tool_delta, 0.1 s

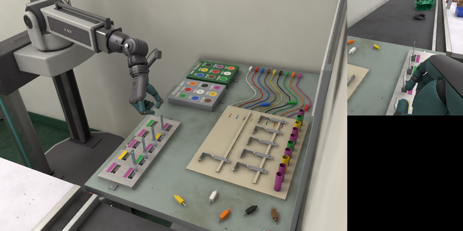R -99 608 890, 53 83 -19, -49 12 -86, 4, tips 18 31 104, 18 64 105, 6 36 87, -9 31 79, -18 32 70. Base. Camera 1517, -4 57 82, 100 7 0

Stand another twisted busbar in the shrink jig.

R513500497497486494499t500499500i500500500m500500500r501500500l500500501
